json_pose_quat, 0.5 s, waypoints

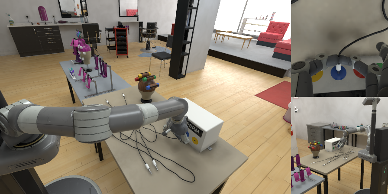R 777 -97 57, 28 14 -95, -18 98 9, 0, tips 0 -13 158, 30 94 176, 0 7 160, -30 95 176. Camera 346 -621 724, 32 79 -52, 93 -36 3
{"arm": {"position": [0.777, -0.097, 0.057], "rotation": [0.147, -0.083, 0.984, 0.058], "gripper": 0.000, "thumb": [0.000, -0.013, 0.158], "index": [0.030, 0.094, 0.176], "middle": [0.000, 0.007, 0.160], "ring": [-0.030, 0.095, 0.176]}}

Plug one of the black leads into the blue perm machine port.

{"arm": {"position": [0.790, -0.094, 0.060], "thumb": [0.000, 0.000, 0.150], "index": [0.030, 0.095, 0.176], "middle": [0.000, -0.014, 0.146]}}
